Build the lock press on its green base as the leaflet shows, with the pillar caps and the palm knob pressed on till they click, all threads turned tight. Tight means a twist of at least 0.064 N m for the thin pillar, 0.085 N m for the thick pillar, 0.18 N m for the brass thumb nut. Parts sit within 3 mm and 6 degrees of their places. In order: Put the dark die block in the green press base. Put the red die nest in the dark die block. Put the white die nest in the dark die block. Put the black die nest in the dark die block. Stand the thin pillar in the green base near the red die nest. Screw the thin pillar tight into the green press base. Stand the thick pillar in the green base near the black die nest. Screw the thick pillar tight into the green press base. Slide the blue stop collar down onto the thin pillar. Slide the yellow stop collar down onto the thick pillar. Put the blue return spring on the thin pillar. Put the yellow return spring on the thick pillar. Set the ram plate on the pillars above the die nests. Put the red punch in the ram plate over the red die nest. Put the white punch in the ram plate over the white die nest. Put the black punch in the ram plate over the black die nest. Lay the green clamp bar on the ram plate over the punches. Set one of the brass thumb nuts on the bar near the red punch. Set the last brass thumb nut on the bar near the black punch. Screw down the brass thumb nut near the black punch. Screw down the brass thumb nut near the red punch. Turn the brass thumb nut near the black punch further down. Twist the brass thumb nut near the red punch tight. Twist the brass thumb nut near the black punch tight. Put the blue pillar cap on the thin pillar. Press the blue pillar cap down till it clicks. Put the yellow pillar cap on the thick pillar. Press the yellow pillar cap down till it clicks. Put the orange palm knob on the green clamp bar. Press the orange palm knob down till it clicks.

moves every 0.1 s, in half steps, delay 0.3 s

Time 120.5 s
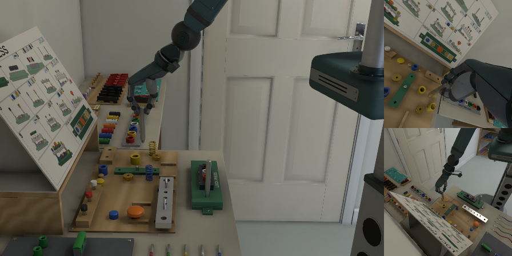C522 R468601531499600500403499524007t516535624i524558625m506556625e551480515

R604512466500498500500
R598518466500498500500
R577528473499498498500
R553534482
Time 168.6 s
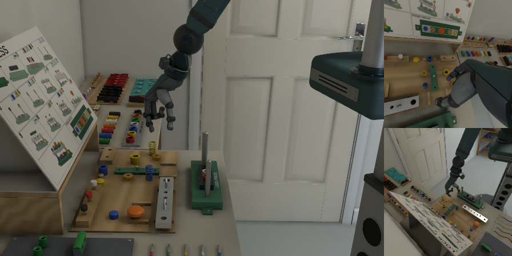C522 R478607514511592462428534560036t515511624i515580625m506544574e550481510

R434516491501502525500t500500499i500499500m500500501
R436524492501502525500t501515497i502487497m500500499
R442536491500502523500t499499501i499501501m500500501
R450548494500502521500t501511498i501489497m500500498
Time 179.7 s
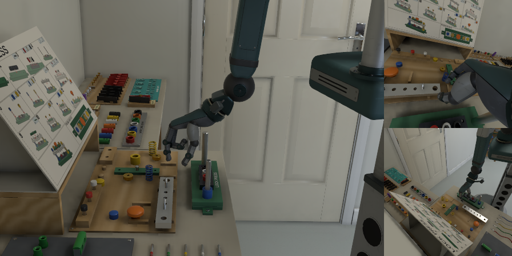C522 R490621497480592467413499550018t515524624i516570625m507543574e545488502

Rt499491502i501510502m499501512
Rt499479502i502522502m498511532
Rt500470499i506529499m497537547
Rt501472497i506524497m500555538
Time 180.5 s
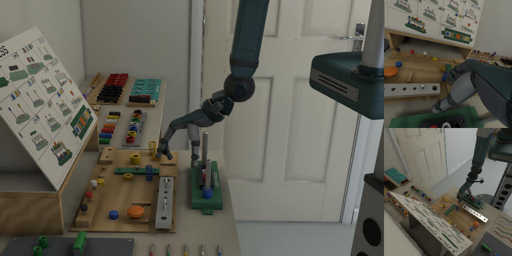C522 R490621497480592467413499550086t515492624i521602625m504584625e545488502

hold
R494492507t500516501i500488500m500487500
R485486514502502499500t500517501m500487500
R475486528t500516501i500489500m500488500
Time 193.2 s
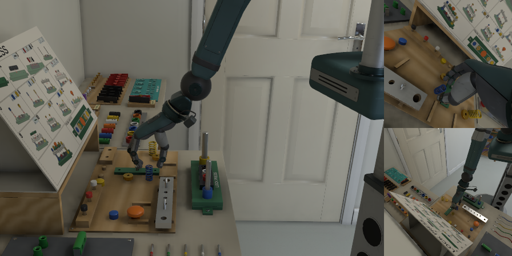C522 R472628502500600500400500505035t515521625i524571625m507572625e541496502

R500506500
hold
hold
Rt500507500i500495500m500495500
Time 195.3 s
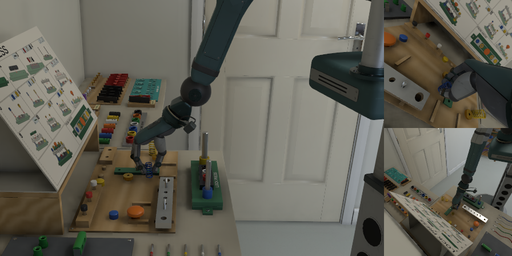C522 R472629502500600500400500505012t516534624i524561625m506561625e540499502

R540410470501494498500
R556428458501492498500
R570448448500490500500
R578472440500488500500
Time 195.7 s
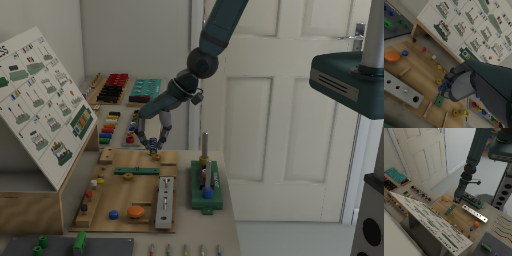C522 R476610499500600500400500503012t516534624i524560625m506561625e547483501

R583490437501486498500
R583500437501484498500
R578504440501484498500
R568508447498486499500
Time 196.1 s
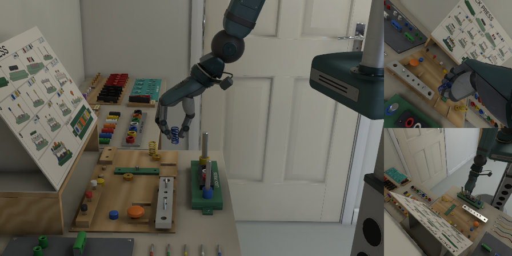C522 R491601488499600500400499495012t516534624i524560625m506561625e558470496

R552512459498490499500
R528510475
hold
hold
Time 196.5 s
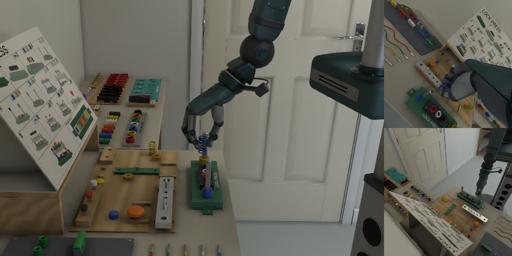C522 R507602477499600500401499485012t516534624i524560625m506561625e562466490

hold
hold
hold
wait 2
R502500501
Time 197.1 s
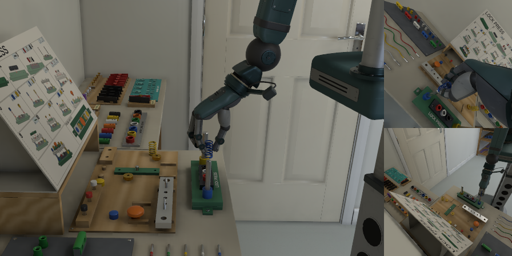C522 R509603475500600500401500483012t516534624i524560625m506561625e562466488

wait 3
R502506501
R502512501
R500516500t500512497i498492498m500494498
R500520500
R502534501
R501546502
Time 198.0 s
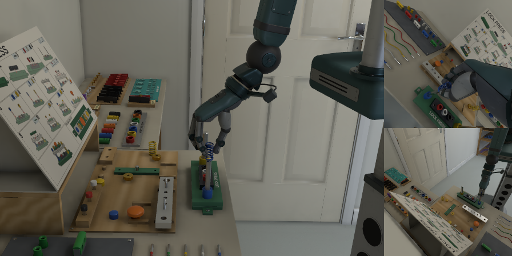C522 R509604475500600500401500483012t516534624i524560625m506561625e561467488

R499560502
R500564500
R500554500
R502538501
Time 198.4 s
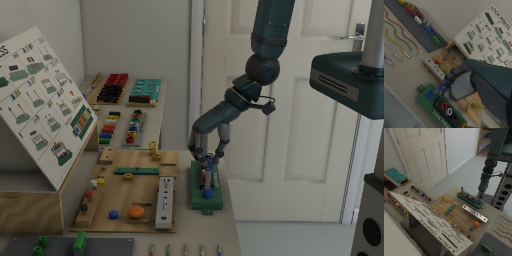C522 R509612475500600500401500484012t515533625i524560626m506560625e556472487

R502520501
hold
hold
hold
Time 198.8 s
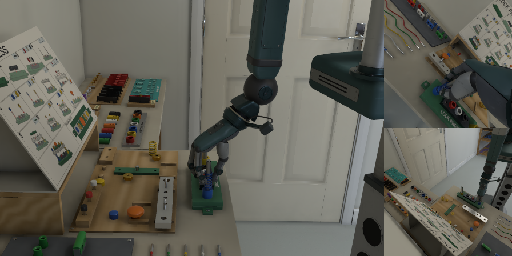C522 R509623475500600500401500484012t515533625i524560626m506560625e549482486

hold
Rt501510497i499495498m500496498
Rt500503499i500498499m500498499
Rt500499500i500501500m500501500
Rt500497500i500503500m500503500
Rt500495500i500505500m500505500
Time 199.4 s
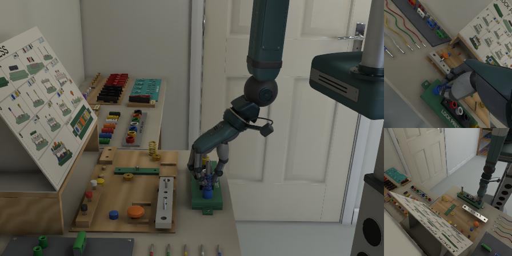C522 R509623475500600500401500483012t515533625i524560625m506561625e548483486

Rt500490500i500511500m500511500
Rt500492500i500509500m500507500
Rt500495500i500505500
hold
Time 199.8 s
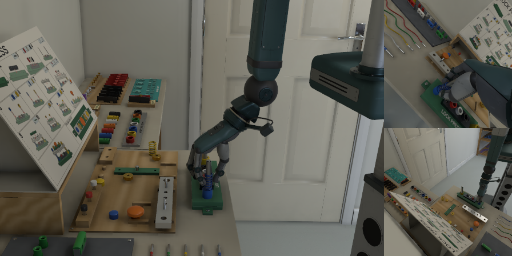C522 R509623475500600500401500483020t515529625i524564625m506565625e548483486

Rt501500500
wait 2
R499496502
R495476509500502500500
R487456521500504500500
R473454548500512500500
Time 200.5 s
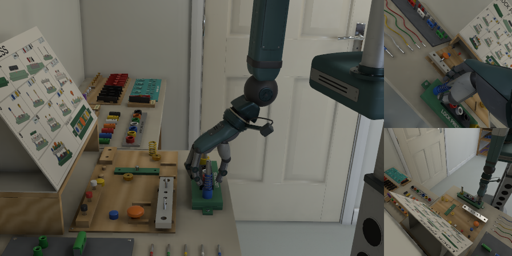C522 R509623475500600500401500483033t515523625i524571626m506571625e548483486

R457464577500520500500
R446476592500522500500
R444484598500522500500
R446492599500522500500
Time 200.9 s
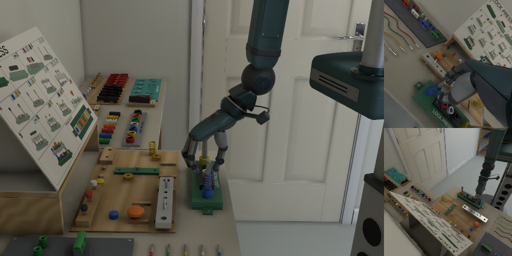C522 R506616480500600500401500488033t515523625i524571626m506571625e552477490

R445496601500522500500
R443498600500520500500
R443500600502518501500
R445506601502518501500
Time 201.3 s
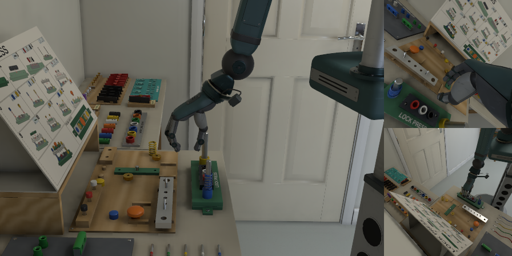C522 R496612497500600500400500502033t515523625i524571626m506571625e552476501

R447510601500518500500
R448520597500516500500
R451530590501514502500
R463542568501510502500
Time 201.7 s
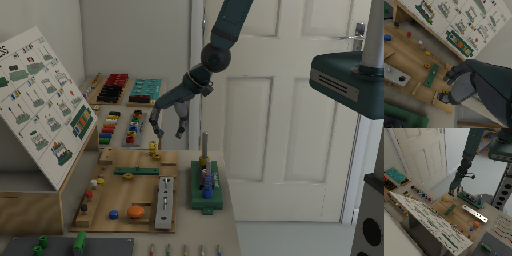C522 R483613520501600500402501518033t515523625i524571626m506571625e550481511

R479546544501506502500
R491530522
R498510508
R501500502500500500500
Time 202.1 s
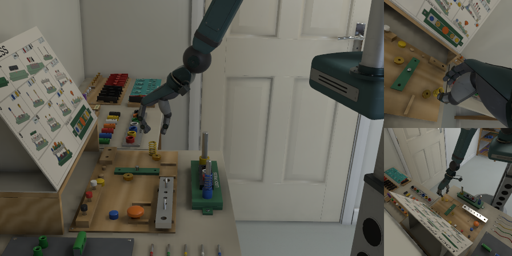C522 R473619538500600500404501529033t515523625i524571626m506571625e546491520

hold
R500500500
hold
hold
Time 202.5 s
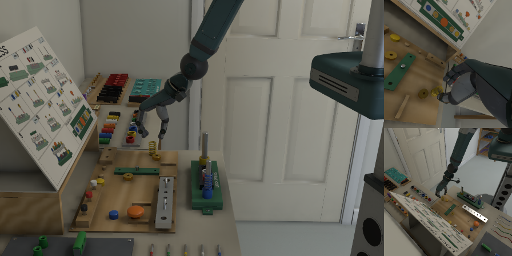C522 R471623540500600500404500530033t515523625i524571626m506571625e545495522

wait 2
R500512500
R500526500
R500534500
R500534500
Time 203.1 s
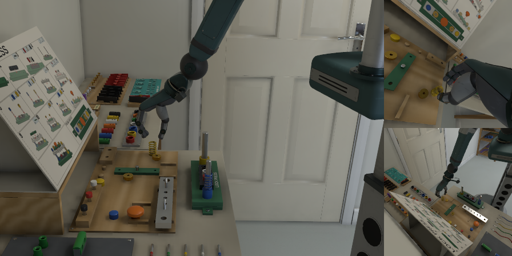C522 R471623540500600500404500530033t515523625i524571626m506571625e545495522

R500530500
R500526500
R502516501
hold
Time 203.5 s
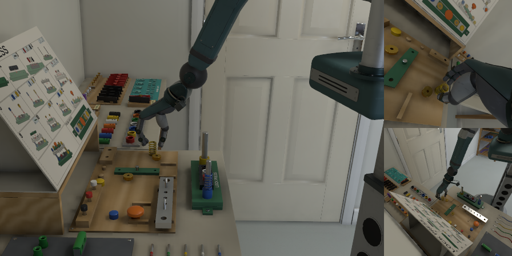C522 R471630540500600500404500530033t515523625i524571626m506571625e543501522

hold
R500500500
Rt500506500i500494500m500495500
hold
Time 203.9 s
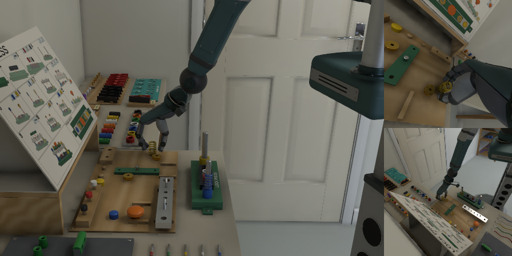C522 R471633540500600500404500530033t515523625i524571626m506571625e542504522

Rt500506500i500494500m500495500
Rt500505500i500494500m500495500
Rt500505500i500494500m500495500
Rt500500499i500496500m500495500
Rt500504498i499498499m500499499
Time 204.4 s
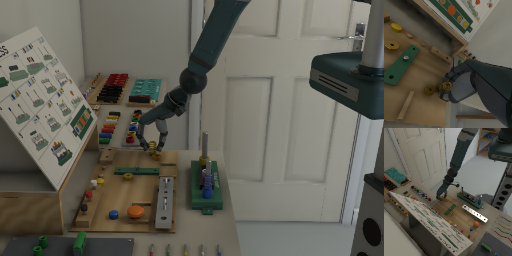C522 R471633540500600500404500530022t515528625i524565626m506566625e542504522

Rt501510497i499497498m500497498
Rt501516496i499495498m500496498
Ri499494498m500495498
R500496500
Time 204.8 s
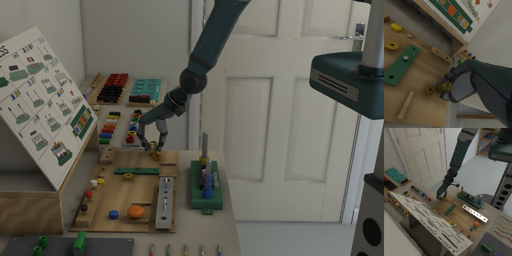C522 R471633540500600500404500530019t515528625i524561626m507562626e542504522

R502474499i498493498m499494497
R502450499t502512497
R507422496
R513408491
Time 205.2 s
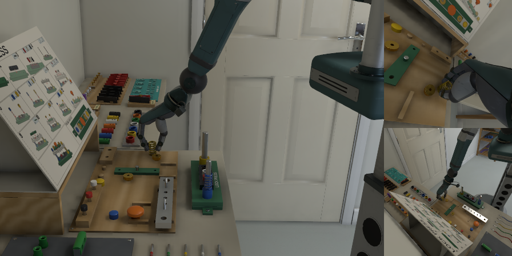C522 R471633540500600500404500530016t515532624i524562625m507563625e542504522

R525404485500498500500
R538410476
R556426466500496500500
R569446456501496498500
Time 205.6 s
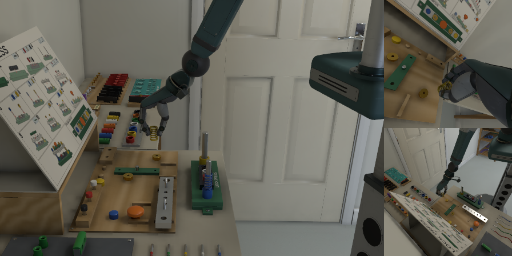C522 R473618539500600500404500530016t515531624i524562625m506563625e546491521

R579468450499494498500
R584488448499494498500
R584500448500494500500
R582504449500494500500
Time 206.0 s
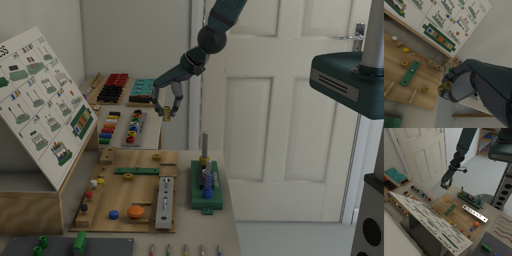C522 R484602533499600500404499527016t515531624i524562625m506563625e556474516

R569508456500494500500
R552512465499494498500
R528510481
hold
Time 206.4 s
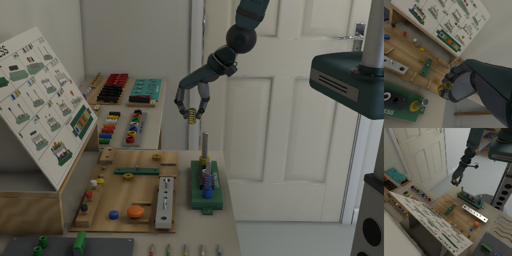C522 R501601522499600500403499523016t515531624i524562625m506563625e562467512

R501500498
Rt500512496m500495498
R500500500500500500500
hold
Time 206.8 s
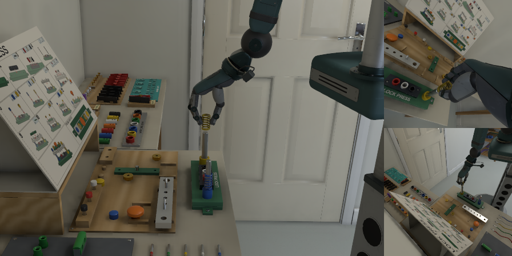C522 R508603518500600500402500520016t515531624i524562625m506563625e563466510

hold
hold
hold
R501506498
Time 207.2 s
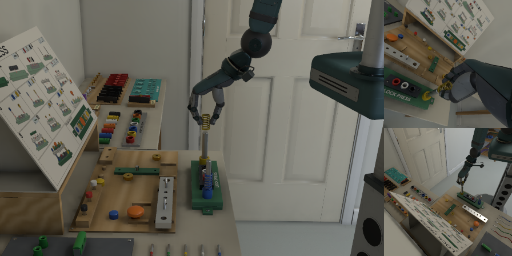C522 R508603518500600500402500520016t514531624i524562625m506563625e563466510

R499514498
R499518498
R501520498
R502532501
R502546501
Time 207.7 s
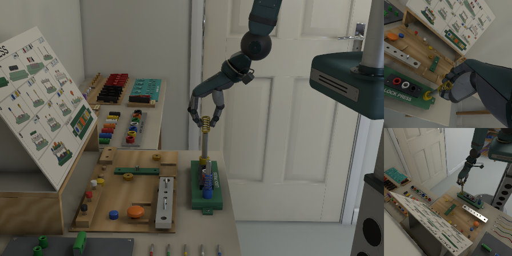C522 R508604517500600500402500520016t514531624i524562625m506563625e562467510

R500558500
R500564500
R502554501t502512497i499493498
R502540501
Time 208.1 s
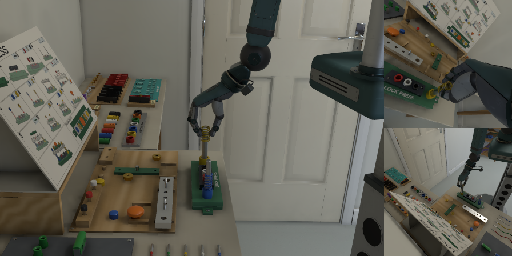C522 R508612517500600500402500520016t514531624i524562625m506563625e557472511

R500520500
hold
hold
R502500501
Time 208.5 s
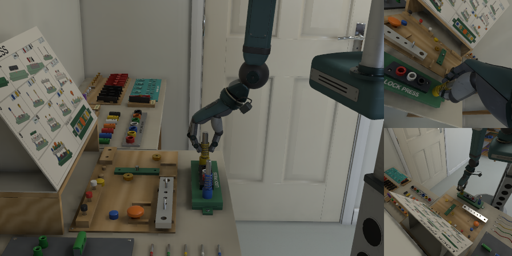C522 R508623517500600500402500520016t514531624i524562625m506563625e549482513

Rt502509498i499495499m500496499
Rt501503499i500498499m500499499
Rt500499500i500501500m500501500
Rt500497500i500503500m500503500
Rt500495500i500505500m500505500
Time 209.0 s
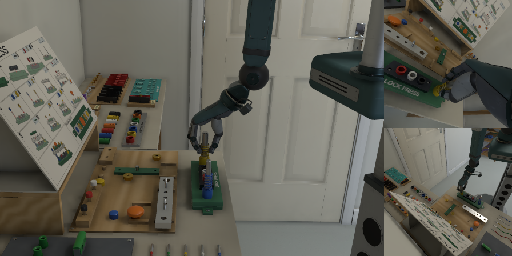C522 R508623517500600500402500520016t515531624i524562626m506563625e549483513

Rt500494500i500507500m500506500
Rt500496500i500505500m500503500
hold
hold
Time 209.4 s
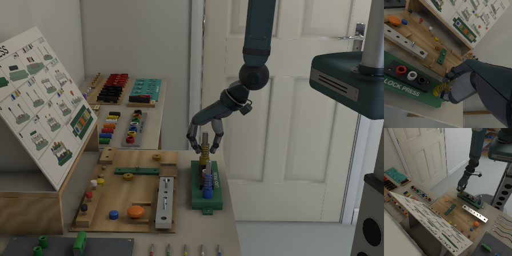C522 R509623517500600500402500520024t515527624i524566625m506567625e549483513

Rm501500500
R500496500t501500500
R500476500
R499452498
R490428493500498500500
R477416485500494500500
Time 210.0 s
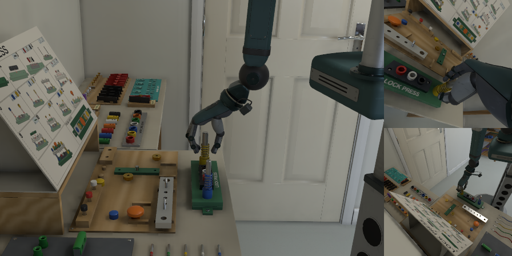C522 R508623517500600500402500520030t515524624i524570626m506569625e549483513

R455420474500492500500
R437436465500488500500
R423462457500486500500
R417486450500486500500
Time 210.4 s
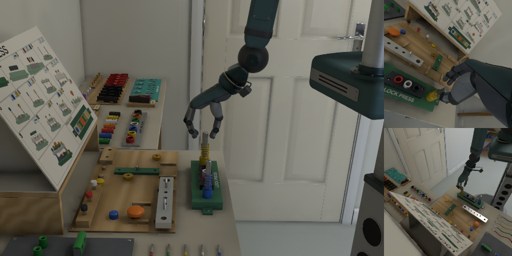C522 R506609516500600500402500519030t515524624i524570626m507569625e557471510

R415512448500488500500
R420534452499490502500
R438560463499492502500
R456576472499494502500
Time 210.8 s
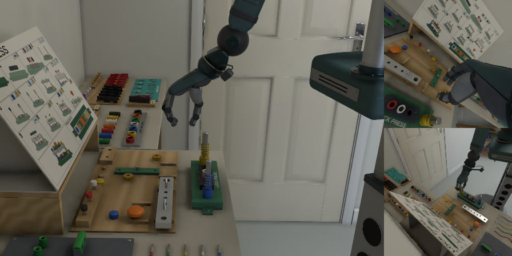C522 R491600507500600500400500509030t515524624i524570626m507569625e559469504

R475576484
R490562491
R499536498
hold
